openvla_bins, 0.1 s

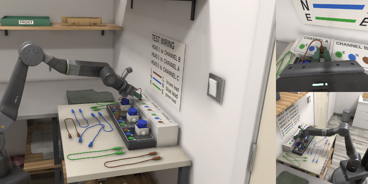R 3 23 1579, 65 43 63, 57 27 -77, 12. Base. Camera 636, 4 -95 -31

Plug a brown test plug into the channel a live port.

128 126 127 128 128 128 55 128 128 128
